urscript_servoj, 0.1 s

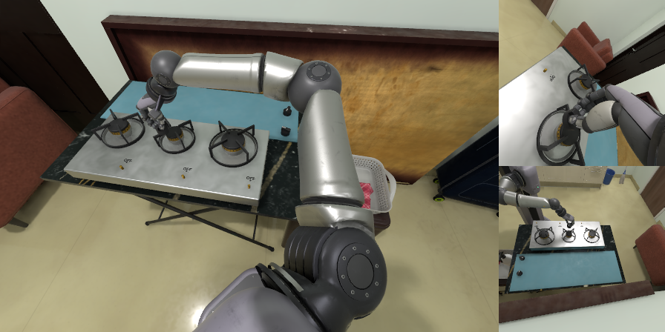R joints 115 45 68 88 -80 -50 12, 595 -117 897, 0 0 -100, 87 50 0, 7, tips 14 29 105, 18 50 105, 4 48 105, -10 46 102. Torso joints 631. Base. Head -40 55. Camera 106 -48 1293, 44 -37 -82, -64 -77 0
servoj([1.9992, 0.7810, 1.1799, 1.5277, -1.3899, -0.8701, 0.2050])
rq_move(232)
set_thumb([0.014, 0.029, 0.105])
set_index([0.018, 0.050, 0.105])
set_middle([0.004, 0.048, 0.105])
set_ring([-0.010, 0.046, 0.102])
set_torso([0.631])
set_base([0.000, 0.000, 0.0000])
set_head([-0.6983, 0.9601])

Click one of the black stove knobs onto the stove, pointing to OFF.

servoj([1.9327, 0.6066, 1.2242, 1.4113, -1.3746, -0.8534, 0.1985])
rq_move(255)
set_thumb([0.013, 0.042, 0.101])
set_index([0.017, 0.042, 0.103])
set_middle([0.004, 0.044, 0.103])
set_ring([-0.010, 0.044, 0.101])
set_head([-0.6960, 0.9602])
